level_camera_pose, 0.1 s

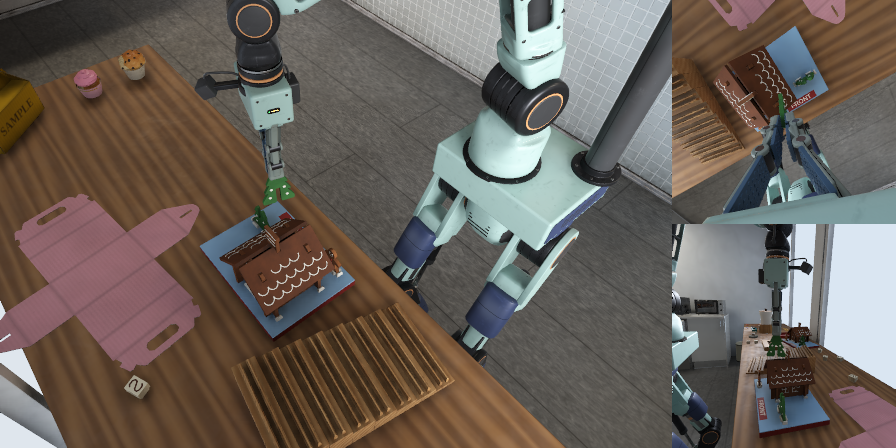R -104 607 607, 0 100 0, -37 0 93, 7. Base. Camera 1690, 0 78 62, 100 0 0
R474652402500600500463500593007 B500500500

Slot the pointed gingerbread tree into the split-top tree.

R465656411500600500444500583006
